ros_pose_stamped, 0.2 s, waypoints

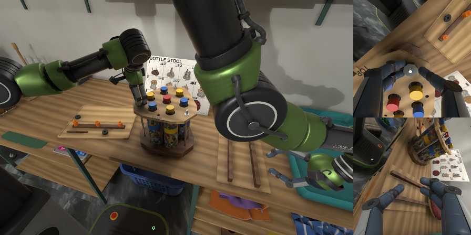R 231 -566 178, 41 74 -54, 63 19 75, 32, tips 0 -25 145, 12 24 147, -12 24 147. L 364 -63 238, 0 -1 -100, 69 72 -1, 26, tips 0 21 143, 12 -22 147, -12 -22 146. Base. Camera -124 -343 604, 74 18 -64, 24 -97 0
right_pose: {position: {x: 0.2314, y: -0.5661, z: 0.1776}, orientation: {x: 0.415, y: 0.772, z: 0.482, w: 0.006}}
right_gripper: {position: 0.0318}
right_thumb: {thumb_x: 0.0000, thumb_y: -0.0249, thumb_z: 0.1454}
right_index: {index_x: 0.0115, index_y: 0.0243, index_z: 0.1468}
right_middle: {middle_x: -0.0115, middle_y: 0.0237, middle_z: 0.1470}
left_pose: {position: {x: 0.3638, y: -0.0630, z: 0.2375}, orientation: {x: 0.373, y: 0.928, z: -0.005, w: 0.003}}
left_gripper: {position: 0.0265}
left_thumb: {thumb_x: 0.0000, thumb_y: 0.0215, thumb_z: 0.1435}
left_index: {index_x: 0.0115, index_y: -0.0224, index_z: 0.1465}
left_middle: {middle_x: -0.0115, middle_y: -0.0218, middle_z: 0.1459}
base: {forward: 0.0000, left: 0.0000, turn_left: 0.000}

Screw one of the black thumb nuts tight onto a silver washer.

right_pose: {position: {x: 0.2313, y: -0.5653, z: 0.1783}, orientation: {x: 0.415, y: 0.772, z: 0.482, w: 0.006}}
right_gripper: {position: 0.0308}
right_thumb: {thumb_x: 0.0000, thumb_y: -0.0245, thumb_z: 0.1456}
right_index: {index_x: 0.0115, index_y: 0.0245, index_z: 0.1467}
right_middle: {middle_x: -0.0115, middle_y: 0.0236, middle_z: 0.1470}
left_pose: {position: {x: 0.3639, y: -0.0632, z: 0.2379}, orientation: {x: 0.527, y: 0.850, z: -0.003, w: 0.000}}
left_gripper: {position: 0.0000}
left_thumb: {thumb_x: 0.0000, thumb_y: 0.0001, thumb_z: 0.1346}
left_index: {index_x: 0.0115, index_y: -0.0029, index_z: 0.1394}
left_middle: {middle_x: -0.0115, middle_y: -0.0040, middle_z: 0.1396}
base: {forward: -0.0003, left: -0.0005, turn_left: 0.000}
